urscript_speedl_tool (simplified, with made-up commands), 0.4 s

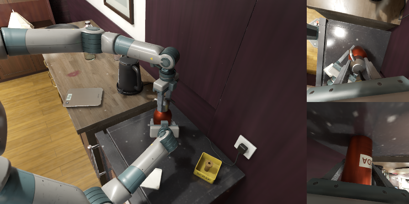R 77 765 684, -2 51 86, -100 0 -2, 90. L 77 641 674, 0 100 0, 61 0 79, 49. Base. Camera 855, 3 68 74, 100 -4 0

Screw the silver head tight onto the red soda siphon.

right: speedl(in_tool([0.000, 0.000, 0.000, 0.00, 0.00, 0.00]), a=5)
right: rq_move(96)
left: speedl(in_tool([0.001, 0.001, 0.000, 0.01, 0.00, 0.73]), a=5)
left: rq_move(177)
set_base([0.000, 0.000, 0.000])
